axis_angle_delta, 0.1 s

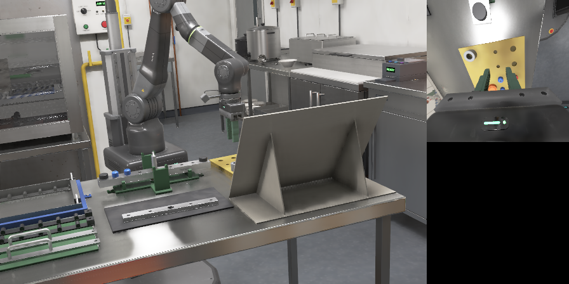R 482 149 105, 0 0 -100, -98 19 0, 35. Base. Camera 1858 -686 524, -85 47 -26, 50 86 -8

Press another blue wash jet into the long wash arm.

position: 0.6 4.6 -0.8; rotation: 0.99 -0.12 0.05 0.5
base: 0.0 0.0 0.0
